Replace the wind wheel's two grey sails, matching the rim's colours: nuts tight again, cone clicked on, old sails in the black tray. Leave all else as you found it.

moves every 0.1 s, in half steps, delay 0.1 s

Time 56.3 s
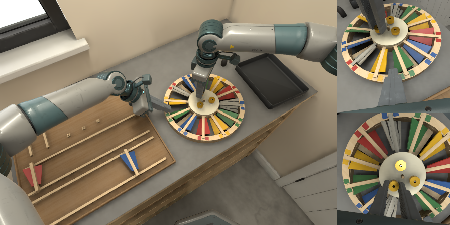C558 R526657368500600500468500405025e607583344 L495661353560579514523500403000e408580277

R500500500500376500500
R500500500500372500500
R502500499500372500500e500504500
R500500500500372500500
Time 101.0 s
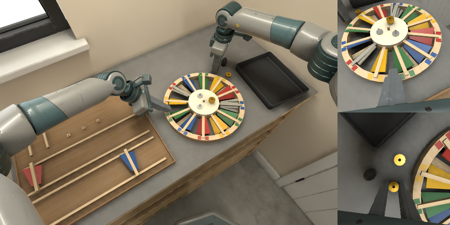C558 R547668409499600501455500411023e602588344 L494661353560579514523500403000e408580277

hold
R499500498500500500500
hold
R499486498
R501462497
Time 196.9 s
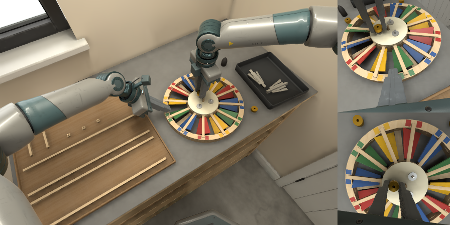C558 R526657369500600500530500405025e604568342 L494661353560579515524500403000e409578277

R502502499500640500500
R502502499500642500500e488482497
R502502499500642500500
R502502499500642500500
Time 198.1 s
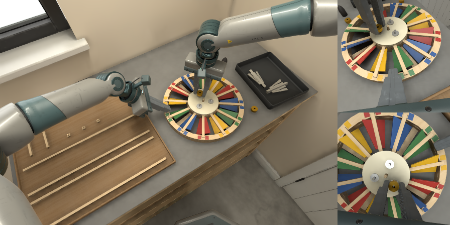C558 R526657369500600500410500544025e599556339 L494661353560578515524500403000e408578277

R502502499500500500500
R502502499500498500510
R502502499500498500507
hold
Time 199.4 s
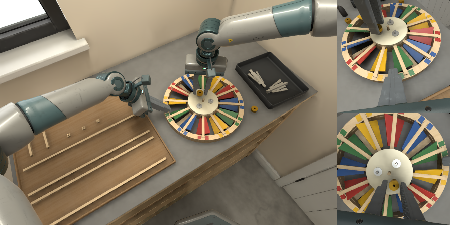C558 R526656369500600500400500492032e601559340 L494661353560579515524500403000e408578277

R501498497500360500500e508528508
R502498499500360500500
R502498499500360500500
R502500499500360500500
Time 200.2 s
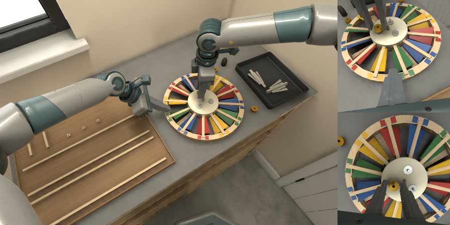C558 R526656369500600500523500403032e604568342 L494661353560579515524500403000e408578277

R502498499500360500500
R502500499500360500500
R502500499500360500500
R501500497500360500500e497518503
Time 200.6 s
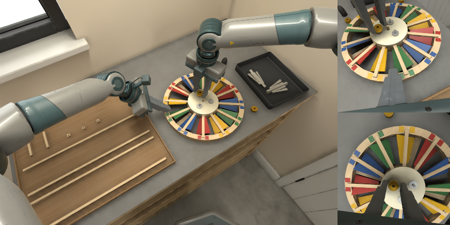C558 R526656369500600500583500444032e605570342 L494661353560579515524500403000e408578277

R501500497499360498500
R499498498500360500500
R500498500500360500500
R502498499500360500500e496512502
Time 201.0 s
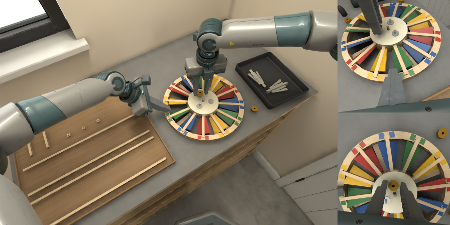C558 R526656369500600500597500526032e605573343 L494661353560579515524500403000e408578277

R502500499500366500500
R501502497500406500500
R501506497500452500500
R501506497
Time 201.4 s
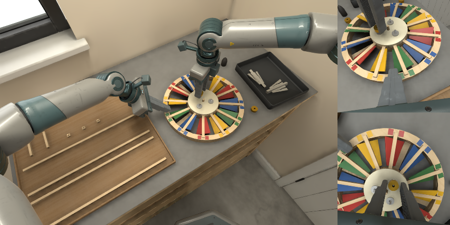C558 R526656369500600500550500586032e606575343 L494661353560579515524500403000e408578277

R500504500502498499468
R500500500
hold
hold
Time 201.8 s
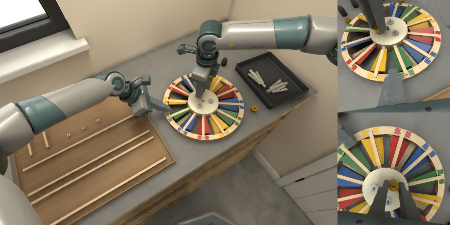C558 R526657369500600500545500589025e606575343 L494661353560579515524500403000e408578277

R500498500500508500500
R500498500500548500500
R500498500500594500500
R500498500500626500500
R500498500500638500500e493486499
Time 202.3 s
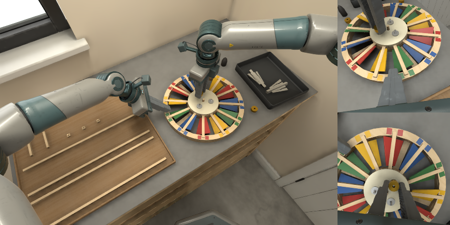C558 R526657369500600500572500569025e606575343 L494661353560579515524500403000e408578277

R500498500502640499500
R500498500502642499500
R502498499502642499500
R503498501500642500500
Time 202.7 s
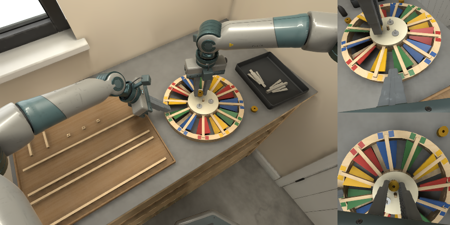C558 R526657369500600500600500503025e605572343 L494661353560579515524500403000e408578277

R503498501500640500500e493488499
R503498501500640500500
R503498501502642499500
R502498499502642499500e488480497
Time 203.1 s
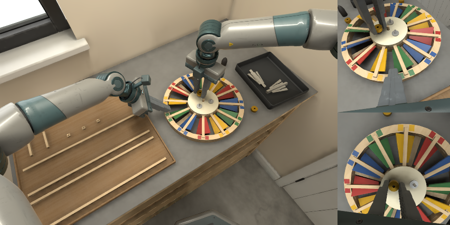C558 R525657369500600500567500426025e605570342 L494661353560578515524500403000e408578277

R504498498500640500500
R504498498500640500500
R504498498500640500500
R504498498499640498500e485478496
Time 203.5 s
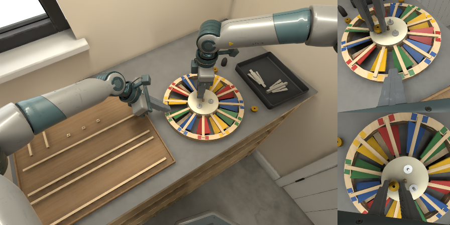C558 R525657369499600500488500401025e604567342 L494661353560578515524500403000e408578277

R504498498499640498500
R504498498500640500500
R503498497500642500500
R503498497500640500500
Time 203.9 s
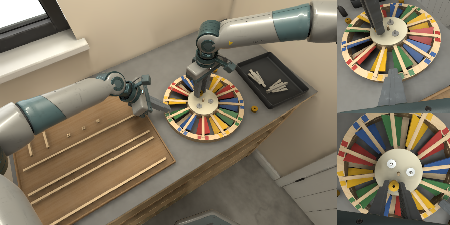C558 R525657369500600500417500444025e602563341 L494661353560578515524500403000e408578277

R503498497500640500500e480474493
R503498497500632500500
R501498497500594500500
hold
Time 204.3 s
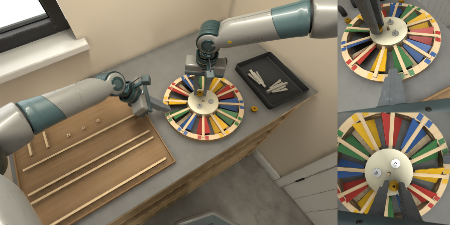C558 R526657369500600500406500534025e599557339 L494661353560578515524500403000e408578277

hold
hold
hold
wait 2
R501498497500500500510
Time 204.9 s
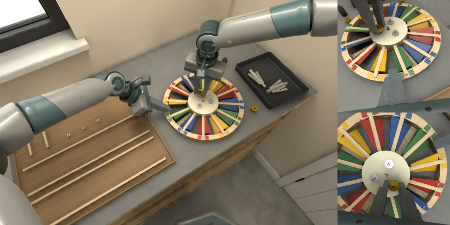C558 R526657369500600500411500545025e599557339 L494661353560579515524500403000e408578277

R501498497500500500507
hold
hold
R502496499
R502492499
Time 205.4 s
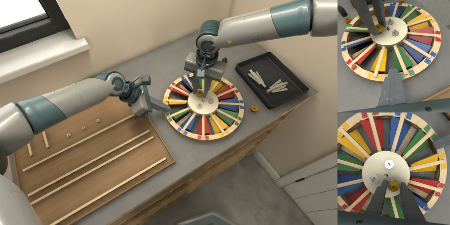C558 R526657369500600500411500545032e599556339 L494661353560579515524500403000e408578277

R502490499500474500500
R501492497500430500500
R501496497500388500500
R502498499500368500500
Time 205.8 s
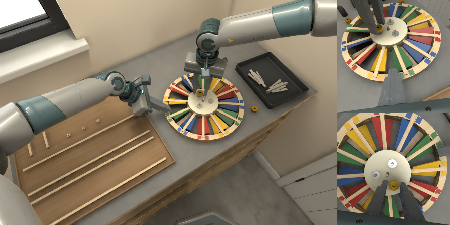C558 R526656369500600500401500512032e600558340 L494661353560579515524500403000e408578277

R500498500500362500500
R502500499500360500500e505526507
R501498497500360500500
R502498499500360500500
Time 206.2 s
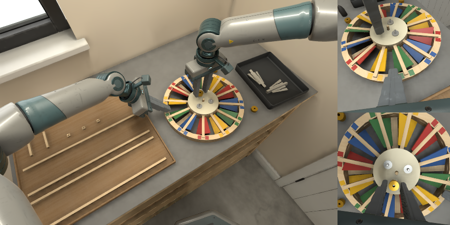C558 R526656369500600500419500442032e602562341 L494661353560579515524500403000e408578277

R499498498500360500500
R502500499500360500500
R499500498500360500500e500522504
R501500497500360500500
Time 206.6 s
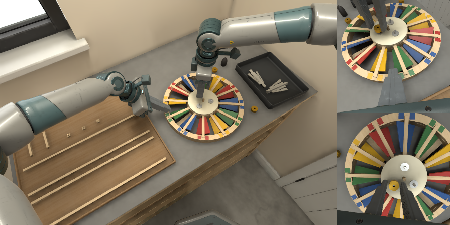C558 R526656369500600500491500400032e604566342 L494661353560579515524500403000e408578277

R502498499500360500500
R502498499500360500500
R502498499500360500500
R499498498500360500500e497518503
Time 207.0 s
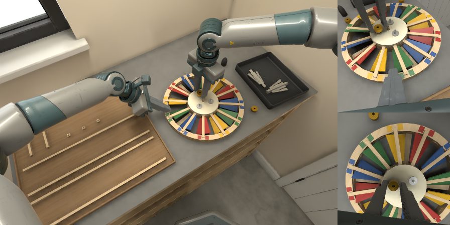C558 R526656369500600500569500428032e605569342 L494661353560579515524500403000e408578277

R501500497500360500500
R501500497500360500500
R502500499500360500500
R500498500502360499500e494514502
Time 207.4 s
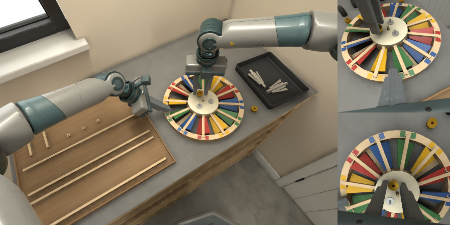C558 R526656369500600500600500505032e606572343 L494661353560579515524500403000e408578277

R499498498502360499500
R501498497500358500500
R501502497500384500500
R502506499500430500500
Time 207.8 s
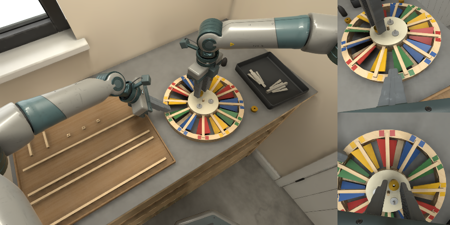C558 R526656369500600500562500578032e606575343 L494661353560579515524500403000e408578277

R502508499
hold
R502502499500500500468
hold
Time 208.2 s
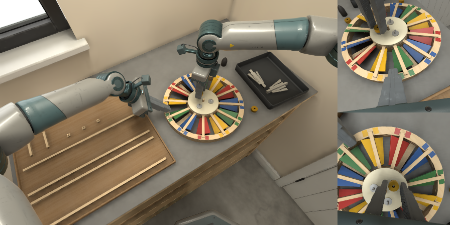C558 R526657369500600500545500589027e606577343 L494661353560579515524500403000e408578277

hold
hold
R502500499500526500500
R502500499500572500500e489492500
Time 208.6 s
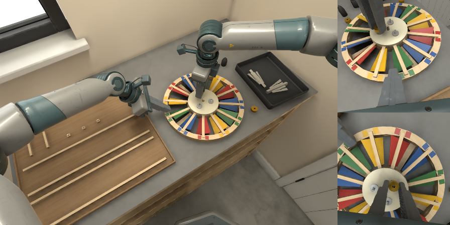C558 R526657369500600500545500589025e606577343 L494661353560578515524500403000e408578277

R502500499500612500500
R502500499500634500500
R502500499500640500500
R502500499500640500500e491488499
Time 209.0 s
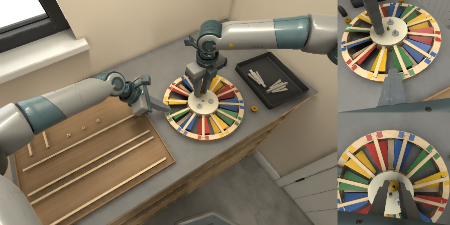C558 R526657369500600500590500543025e606575343 L494661353560578515524500403000e408578277

R502500499500640500500
R502500499500640500500
R502500499500640500500
R502500499500640500500e488486498
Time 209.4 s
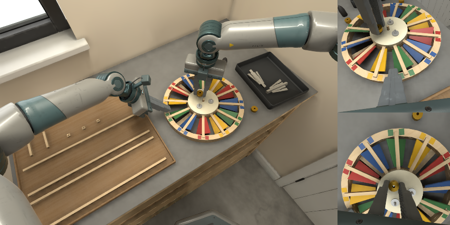C558 R526657369500600500587500450025e605572343 L494661353560578515524500403000e408578277

R502500499500640500500
R502500499500640500500
R502500499500640500500
R502500499500640500500e490486498
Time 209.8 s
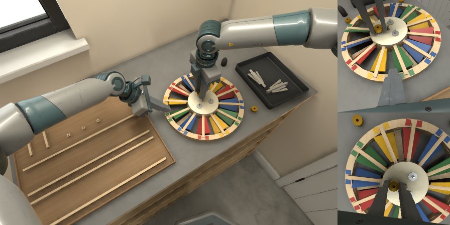C558 R525657369500600500530500405025e604569342 L494661353560578515524500403000e408578277

R504500498500642500500
R504500498500642500500
R504500498500640500500e488482497
R504500498500640500500
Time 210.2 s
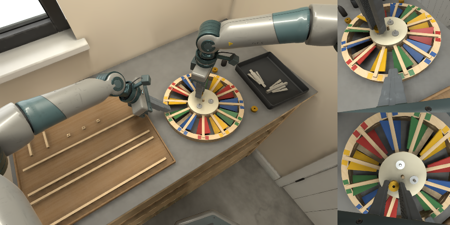C558 R525657369500600500447500415025e603566342 L494661353560578515524500403000e408578277

R501500497500640500500
R501500497500640500500
R501500497500640500500e484476494
R501500497500640500500
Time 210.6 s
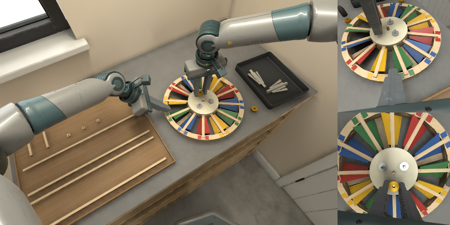C558 R526657369500600500401500484025e602562341 L494661353560578515524500403000e408578277

R501500497500616500500
R501500497500570500500
hold
hold
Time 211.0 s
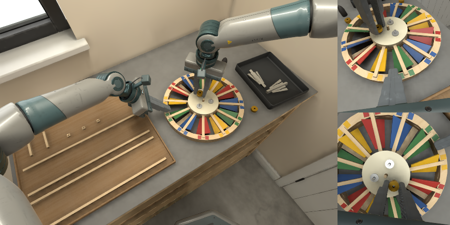C558 R526657369500600500410500544025e599558340 L494661353560579515524500403000e408578277

hold
hold
R501500497500498500510
R501500497500498500507
hold
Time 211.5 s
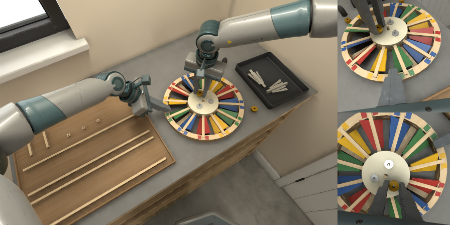C558 R526657369500600500411500545035e599558340 L494661353560579515524500403000e408578277

hold
R502494499
R502488499
R502486499500474500500
R502490499500430500500
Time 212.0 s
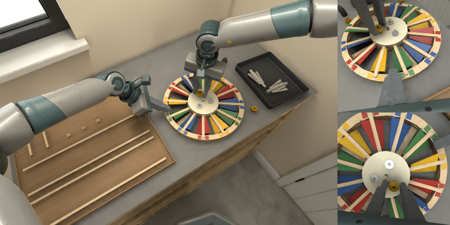C558 R526657369500600500410500544032e600558340 L494661353560579515524500403000e408578277

R500496500500388500500
R499498498500368500500
R501500497500362500500e508530508
R501498497500360500500
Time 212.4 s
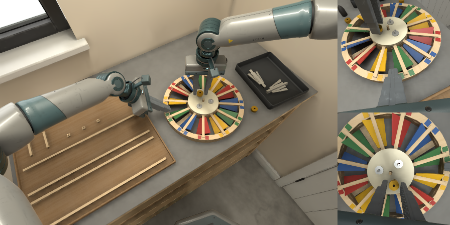C558 R526656369500600500400500491032e601561340 L494661353560579515524500403000e408578277

R502500499500360500500
R499500498500360500500e504524505
R502500499500360500500
R501498497500360500500
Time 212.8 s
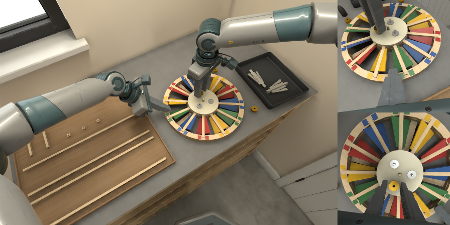C558 R526656369500600500441501419032e603565341 L494661353560579515524500403000e408578277

R502498499500360500500
R500498500500360500500e502522504
R502500499500360500500
R501500497500360500500
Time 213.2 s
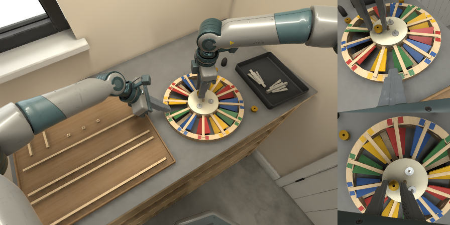C558 R526656369500600501533501406032e605569342 L494661353560579515524500403000e408578277

R501498497500360500500
R499498498499360498500e493516503
R502498499499360498500
R500498500500360500500
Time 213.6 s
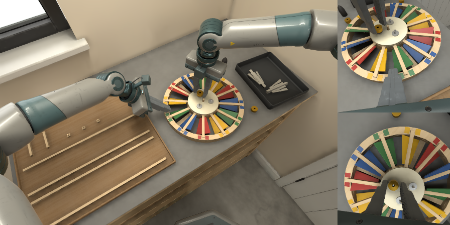C558 R526656369500600500593500463032e605572343 L494661353560579515524500403000e408578277

R502500499500360500500
R501500497500360500500e494512502
R501500497500360500500
R499498498500360500500
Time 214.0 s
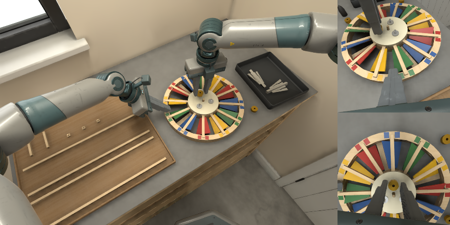C558 R526656369500600500593500536032e606574343 L494661353560579515524500403000e408578277

R502502499500384500500
R502508499500430500500
R502510499
hold
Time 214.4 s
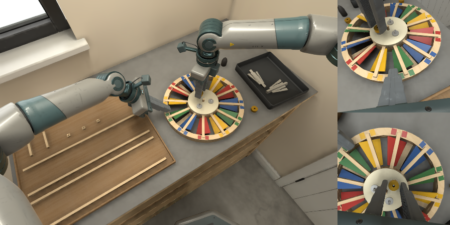C558 R526656369500600500547500588032e606576343 L494661353560579515524500403000e408578277

R499502498502500499468
hold
hold
R501498497500500500500
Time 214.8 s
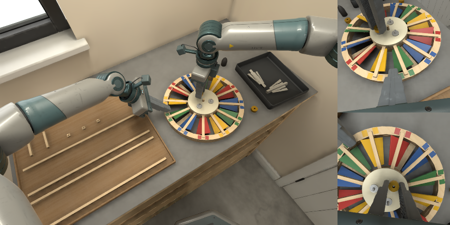C558 R526657369500600500545500589025e606577343 L494661353560579515524500403000e408578277

R502498499500526500500
R502498499500570500500
R502498499500612500500e491490499
R502498499500634500500
